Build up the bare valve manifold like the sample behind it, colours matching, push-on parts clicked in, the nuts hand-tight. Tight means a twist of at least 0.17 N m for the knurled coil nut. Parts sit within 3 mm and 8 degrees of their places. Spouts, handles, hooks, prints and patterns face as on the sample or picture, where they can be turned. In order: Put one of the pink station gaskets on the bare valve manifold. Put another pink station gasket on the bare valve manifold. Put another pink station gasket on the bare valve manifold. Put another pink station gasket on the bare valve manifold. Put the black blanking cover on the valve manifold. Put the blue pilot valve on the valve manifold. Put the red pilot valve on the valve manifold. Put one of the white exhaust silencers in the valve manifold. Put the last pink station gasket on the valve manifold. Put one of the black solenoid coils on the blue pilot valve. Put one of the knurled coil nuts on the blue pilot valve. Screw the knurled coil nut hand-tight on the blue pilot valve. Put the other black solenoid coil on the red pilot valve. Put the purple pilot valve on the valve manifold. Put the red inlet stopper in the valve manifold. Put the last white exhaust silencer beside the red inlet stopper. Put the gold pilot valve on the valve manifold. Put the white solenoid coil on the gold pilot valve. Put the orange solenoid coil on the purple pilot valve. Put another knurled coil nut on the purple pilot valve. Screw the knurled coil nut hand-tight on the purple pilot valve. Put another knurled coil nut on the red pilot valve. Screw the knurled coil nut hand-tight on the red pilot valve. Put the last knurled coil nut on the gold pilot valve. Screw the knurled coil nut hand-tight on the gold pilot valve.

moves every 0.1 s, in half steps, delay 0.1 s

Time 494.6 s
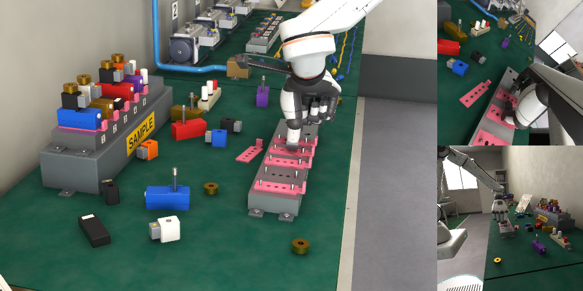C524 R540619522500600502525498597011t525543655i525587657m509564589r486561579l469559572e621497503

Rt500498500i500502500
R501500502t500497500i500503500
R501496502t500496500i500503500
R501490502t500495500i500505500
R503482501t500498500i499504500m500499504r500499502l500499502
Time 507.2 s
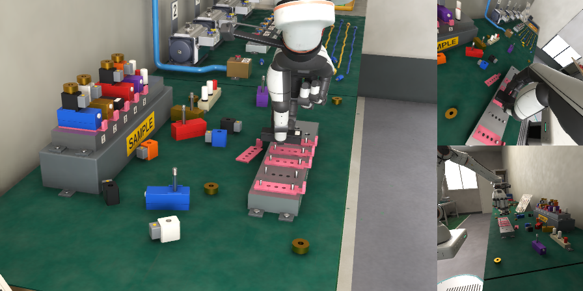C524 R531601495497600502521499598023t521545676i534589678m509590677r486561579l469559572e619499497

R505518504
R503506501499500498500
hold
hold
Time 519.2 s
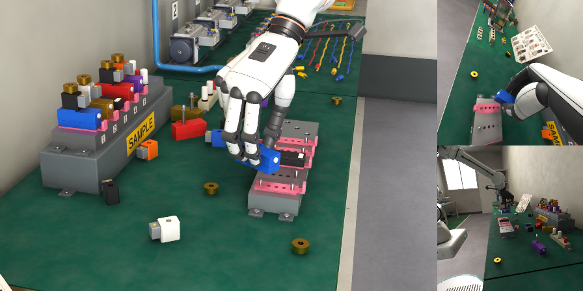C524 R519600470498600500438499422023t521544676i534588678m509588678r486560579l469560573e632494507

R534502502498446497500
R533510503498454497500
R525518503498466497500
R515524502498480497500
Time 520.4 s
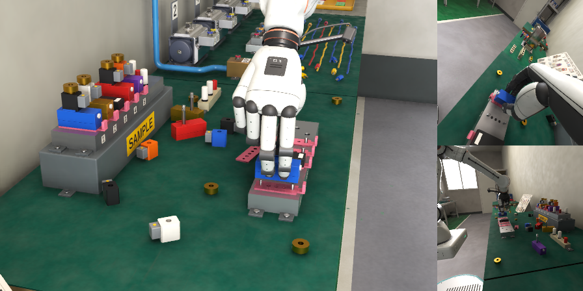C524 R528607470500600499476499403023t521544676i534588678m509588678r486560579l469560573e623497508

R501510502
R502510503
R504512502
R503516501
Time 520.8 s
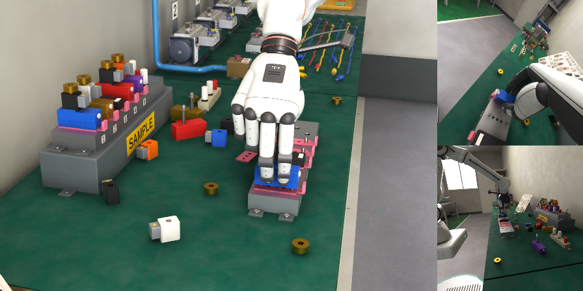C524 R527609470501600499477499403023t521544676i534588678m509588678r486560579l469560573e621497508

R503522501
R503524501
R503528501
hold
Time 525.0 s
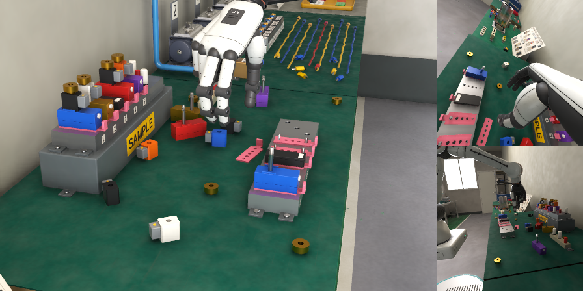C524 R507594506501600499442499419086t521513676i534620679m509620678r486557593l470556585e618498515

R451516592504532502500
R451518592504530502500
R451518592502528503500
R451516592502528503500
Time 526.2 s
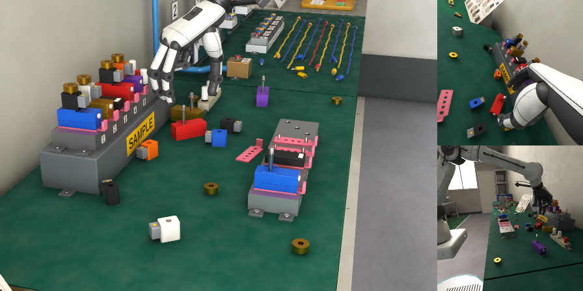C524 R485601546500600499414500450086t521513676i534620679m509620678r486557593l470556585e602508529

hold
hold
R502500499
hold
R502500499
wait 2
R502514499502502499500
R502532499
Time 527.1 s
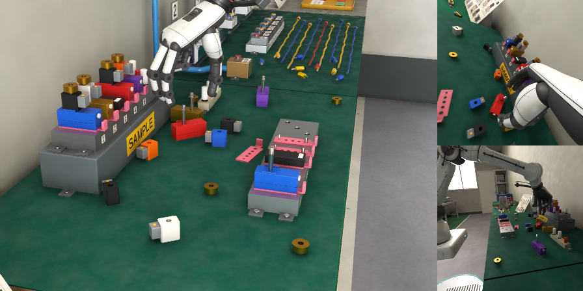C524 R485601545500600500414500450086t521513676i534620679m509620678r486557593l470556585e602508528

R502546499
R503552501
R503550501
R503542501
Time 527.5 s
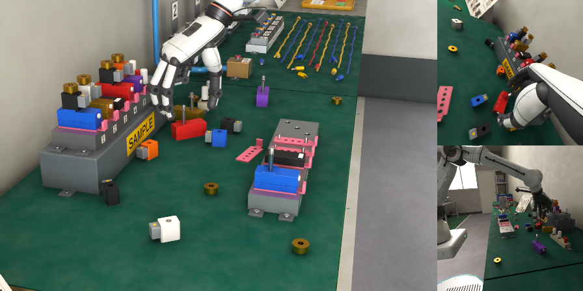C524 R485610545501600500413501450086t521513676i534620679m509620678r486557593l470556585e600510529

R502530499
R502518499
R502508499
hold
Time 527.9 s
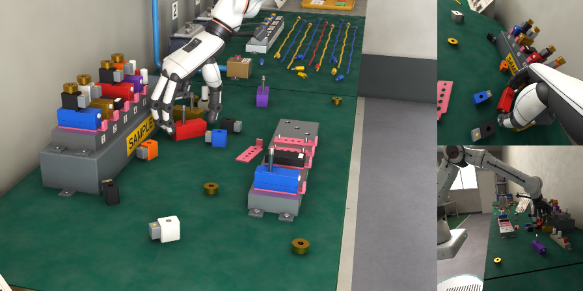C524 R485618545501600500413501450086t521513676i534620679m509620678r486557593l470556585e598511530

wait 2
Rt500506500i500496499m500495500
hold
Ri500496500m500495500
Rt500504500i500501500m500500499
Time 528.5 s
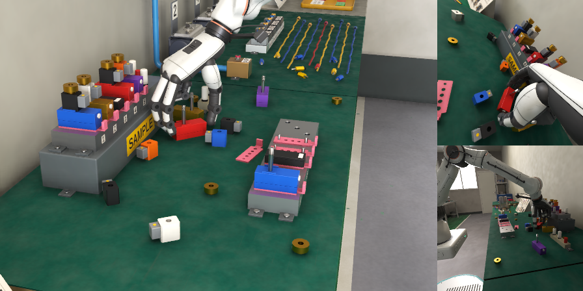C524 R485618545500600500413501450079t522517676i534617678m509617678r486557593l470556585e598512530

Rt500504500i500501500m500501500
hold
Rt500512499i499493500m500493499r500500499l500500498
Rt501526496i499485499m500485497r500500496l500500496
Rt502538492i498479498m499480496l501500496
Rt503537492i499481498r500500496l501501496
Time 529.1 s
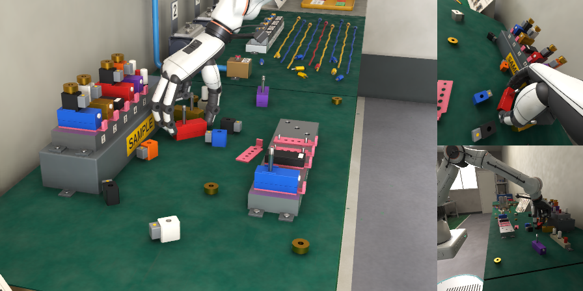C524 R485618545501600500413501450072t521521676i534615678m509615678r486557591l470556582e598512530

Rt503539491i499479497m499480495r500500496l501501496
Rr499500496
Rr499501496l500501497
Rr500501496l500501497
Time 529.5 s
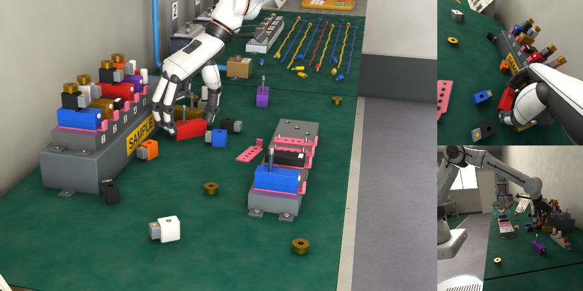C524 R485618545500600500413501450071t521522676i534614678m509615678r486557586l470557578e598512530

hold
R503490501r500501496l500501497
R503478501
R503458498500502500500
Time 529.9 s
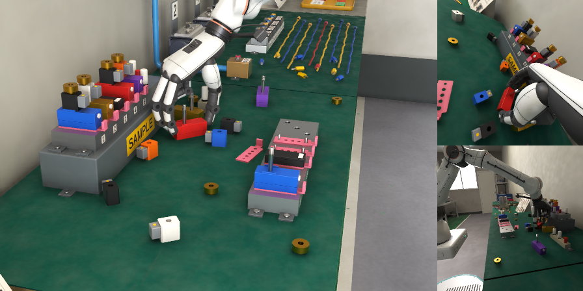C524 R485617545501600500413501450071t521522676i534614678m509615678r486558582l469558574e598511530

R510440494500504500500m500480496r499502498l500501498
R530432479500510500500
R556440461500520500500
R573456447500528500500
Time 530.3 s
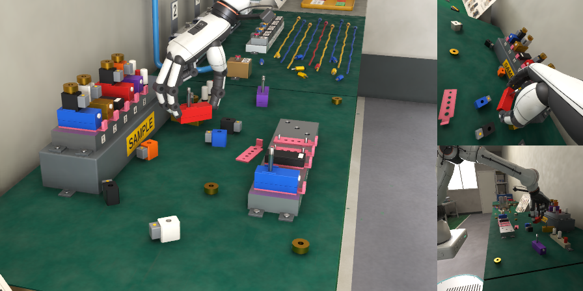C524 R489606542501600500410501456071t521522676i534614678m509615678r486560579l469560572e604507527

R580474443499532498500
R580486443499534498500
R578492444501534497500
R573492447501532497500
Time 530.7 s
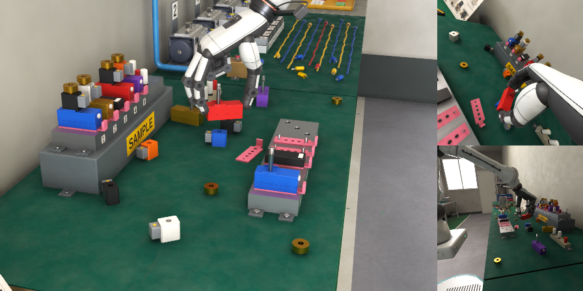C524 R506601530500600500402500479071t521522676i534614678m510615678r485560579l469560572e625496516

R568492451499530498500
R564492455499528498500
R562494456501526497500
R561494457501526497500
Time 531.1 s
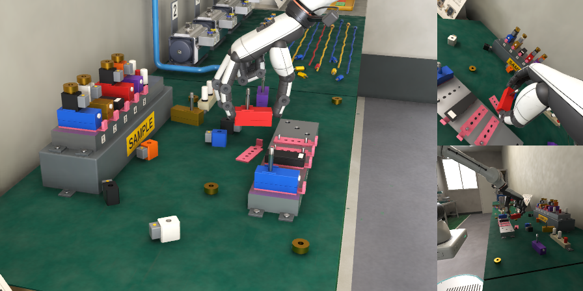C524 R521600520500600499400500503071t521522676i534614678m510615678r485560579l469560572e644493509

R561498457501524497500
R561504458501522497500
R554512462501520497500
R532518475501512497500
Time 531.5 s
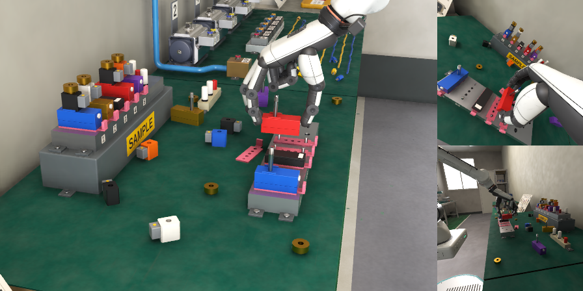C524 R532600512500600500402500519071t521522676i534614678m510615678r485560579l469560572e660494508

R514518489t504539491i498480497r500501500
R505510497498502497500
hold
hold
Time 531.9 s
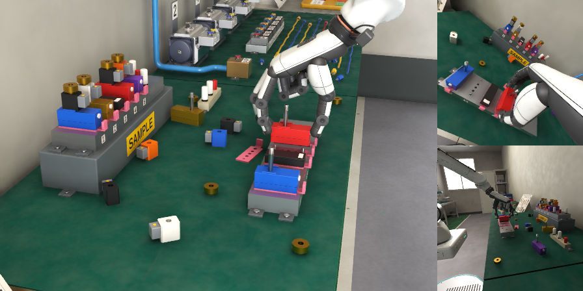C524 R537604508501600499403501525071t522522677i534614678m510615678r486561579l469560572e663494509

hold
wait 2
R499500503
hold
hold
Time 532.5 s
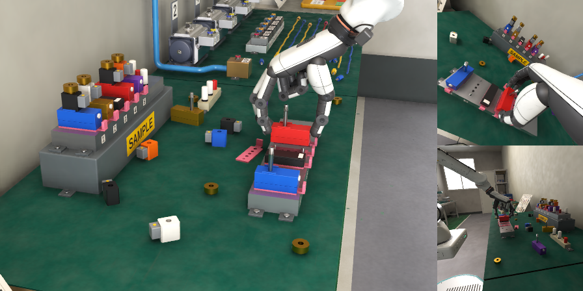C524 R537604508501600499403501525071t522522677i534614678m510615678r486561579l469560572e662494509

R501496502
hold
R501498502
R501504502504500500500
R500512500507500500500
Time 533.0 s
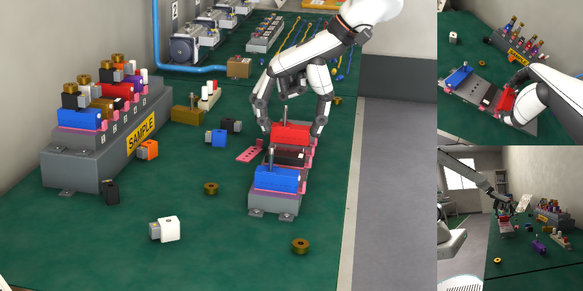C524 R537604509501600500403501525071t522522677i534614678m510615678r486561579l469560572e662494509

R502514499506498501500
R502510499
R500508500
R501512502
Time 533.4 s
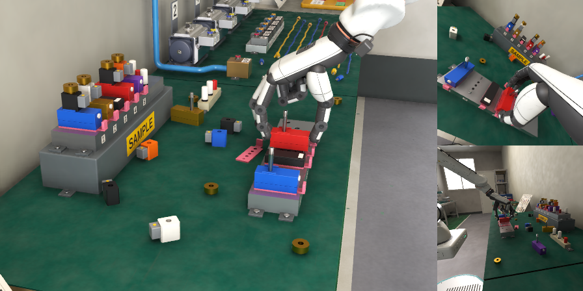C524 R536607509501600503403500525071t522522677i534614678m509614678r486561579l469560572e660494509

R501516502
R501520502
R501522502
R504526502
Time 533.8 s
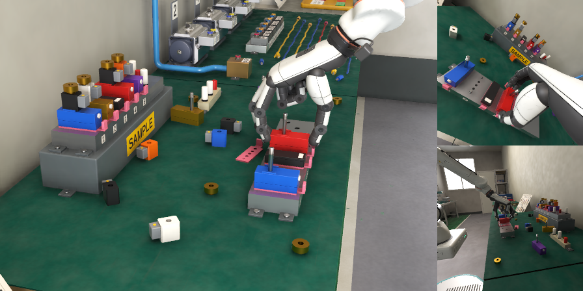C524 R536609509500600503403499524071t522521676i534613678m509613677r486561579l469560572e659494509

R504526502
hold
R504518502
R504506502
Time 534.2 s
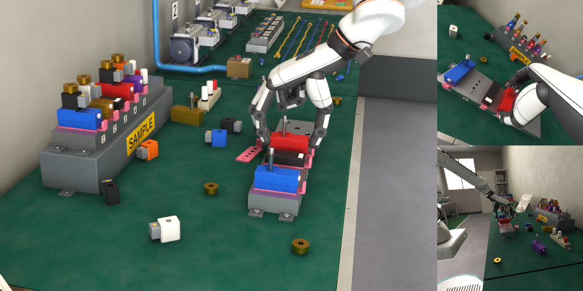C524 R536610509500600503403499524071t522521676i534613678m509613677r486561579l469560572e658493509

R504504502
hold
hold
R504500502
R504498502
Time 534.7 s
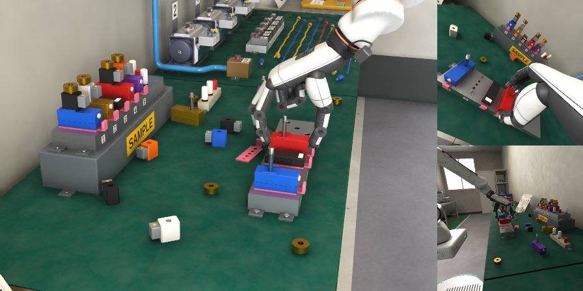C524 R536610509501600503403500524071t522521676i534613678m509614678r486561579l469560572e658494509

R501496502t502539491i498480497m499480495
hold
hold
R503500501t501520497i499490499m500490498
R503502501t501500500i501500500m501500500
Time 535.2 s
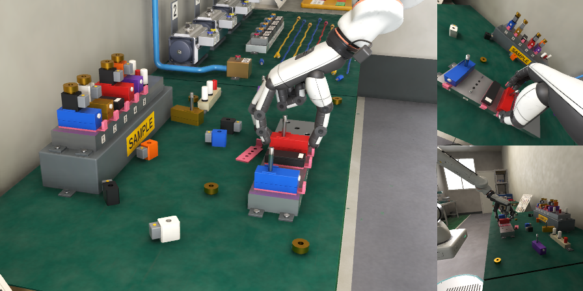C524 R536610509501600503403500524071t522521676i534613678m509614678r486561579l469560572e658494509

Rt500499500i500501500m500501500
R501500502t500499500i500501500m500501500
Rt500498500i500502500m500502500
R501498502t500498500i500502500m500502500
R503488501t500496500i500504500m500504500
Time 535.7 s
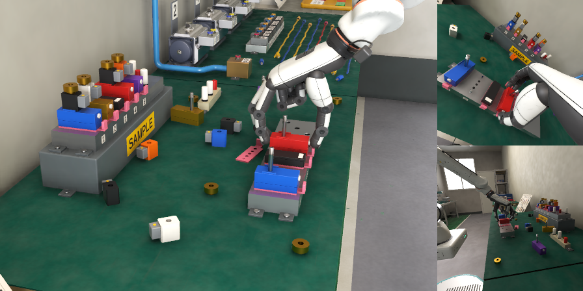C524 R536610509501600503403500525077t522518676i534616678m510616678r486561579l469560572e658494509

R501476502i500502500m500503500r500500501l500500501
R500462500i499500500m499500500r500499502l500499502
R501450502i500498500m499498500r500497509l501497508
R500444500t500501500i500498500r500498506l502495507
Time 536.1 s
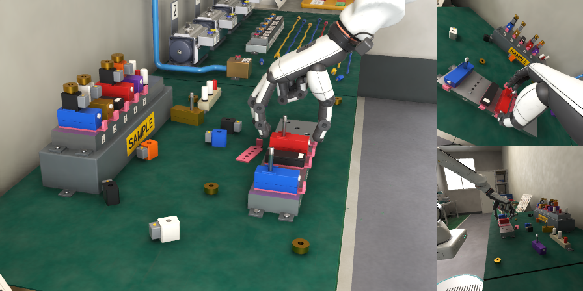C524 R537605509501600503403500525083t522515676i534619678m509620678r486560580l468559573e661494509

R500448500r500496506l501498507
R500462500r500498505l500501504
R501476502l500501504
R501488502r500500503
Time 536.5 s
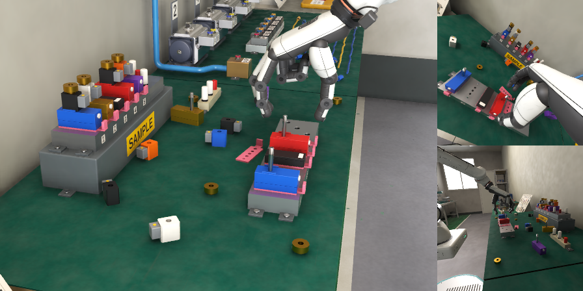C524 R537595509501600503403500525081t522515676i534617678m509618678r486556589l469556581e666495510

Rr500501502
R500500500t499500500r500501502l501499501
Rr500501502
hold
